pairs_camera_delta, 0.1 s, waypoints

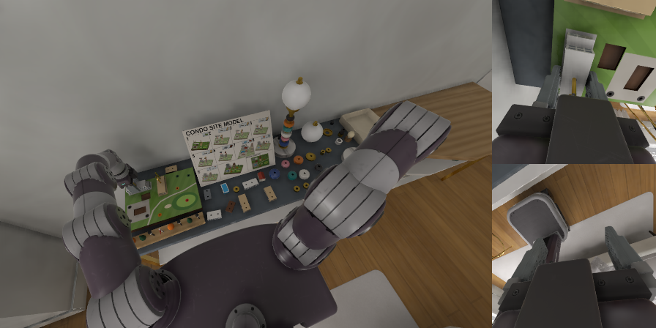R 299 203 748, 0 55 84, 100 -7 4, 94. L -534 106 909, 1 55 83, 33 78 -52, 42. Base. Camera 874, 0 -55 -83

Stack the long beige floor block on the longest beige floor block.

R: position x=+0 y=+0 z=+0 rotation rx=-0.4 ry=+0.1 rz=+0.0 | L: position x=+3 y=-10 z=-16 rotation rx=+0.0 ry=-0.8 rz=-0.2 | base forward=+0 left=+0 turn_left=+0.0
